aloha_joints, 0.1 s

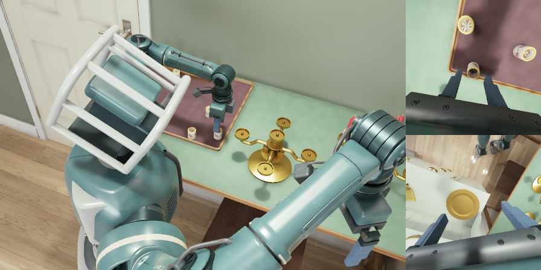R joints -13 144 42 74 -39 115 -156, 372 -305 473, 0 0 -100, 0 100 0, 110. L joints 91 83 -93 120 89 -88 7, 359 366 71, 0 0 -100, 51 86 0, 45. Torso joints 467. Base. Camera 58 -603 1040, 17 68 -71, 98 -20 4
[1.588, 1.441, -1.629, 2.098, 1.552, -1.534, 0.117, 0.41, -0.229, 2.518, 0.735, 1.291, -0.685, 2.007, -2.731, 1.00, 0.467, 0.000, 0.000, 0.000]

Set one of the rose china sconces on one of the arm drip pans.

[1.529, 1.430, -1.659, 2.087, 1.502, -1.460, 0.120, 0.41, -0.229, 2.519, 0.735, 1.290, -0.685, 2.007, -2.731, 1.00, 0.467, 0.000, 0.000, 0.000]
